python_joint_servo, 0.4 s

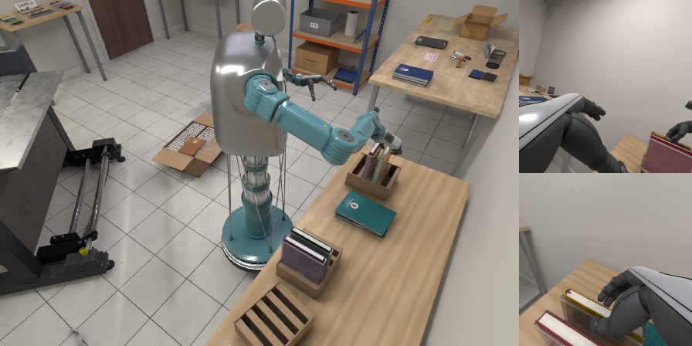R joints 73 36 -91 95 34 -60 118, 570 -128 219, 18 45 -87, 85 -52 -9, 29, tips 15 25 125, 24 68 125, 7 69 126. L joints -40 32 8 138 59 -12 28, 336 207 293, 47 -78 -41, -88 -35 -33, 96, tips 15 12 123, 21 -106 124, 4 -106 125. Torso joints 441. Base. Camera 50 -1170 1093, -2 72 -70, 100 1 -2
right.servo_j([1.276, 0.635, -1.594, 1.658, 0.587, -1.039, 2.053])
right.gripper.move(0.029)
right.move_thumb(0.015, 0.025, 0.125)
right.move_index(0.024, 0.068, 0.125)
right.move_middle(0.007, 0.069, 0.126)
left.servo_j([-0.703, 0.562, 0.147, 2.411, 1.038, -0.211, 0.497])
left.gripper.move(0.096)
left.move_thumb(0.015, 0.012, 0.123)
left.move_index(0.021, -0.106, 0.124)
left.move_middle(0.004, -0.106, 0.125)
torso.move(0.441)
base.move(0.000, 0.000, 0.000)

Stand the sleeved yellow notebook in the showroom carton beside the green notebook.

right.servo_j([1.247, 0.624, -1.596, 1.628, 0.558, -1.014, 2.059])
right.gripper.move(0.017)
right.move_thumb(0.015, 0.032, 0.124)
right.move_index(0.024, 0.063, 0.125)
right.move_middle(0.006, 0.063, 0.125)
